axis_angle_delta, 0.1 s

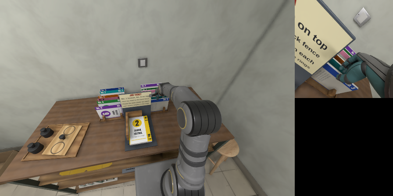R 569 -27 184, 8 0 -100, 99 -10 8, 13, tips 13 26 105, 18 52 105, 4 52 105. Base. Camera 22 145 695, 73 -13 -67, -17 -99 0

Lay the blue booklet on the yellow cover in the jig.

position: 1.5 -0.4 0.4; rotation: -0.09 -0.50 0.86 6.0; gripper: 1.4; thumb: 0.0 0.0 0.0; index: 0.0 0.0 0.0; middle: 0.0 0.0 0.0
base: 0.0 0.0 0.0
